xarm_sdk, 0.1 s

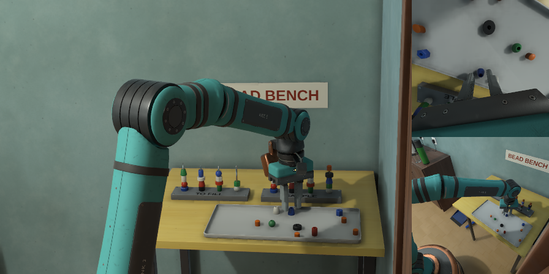R 581 -500 32, 0 0 -100, -29 96 0, 28. Camera -1025 -99 757, 95 -11 -30, -13 -99 -5
arm.set_servo_cartesian([580.6, -499.6, 32.1, 180.0, 0.1, -162.9])
arm.set_gripper_position(217)

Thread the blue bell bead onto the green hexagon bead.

arm.set_servo_cartesian([580.2, -499.7, 21.5, 180.0, 0.1, -162.9])
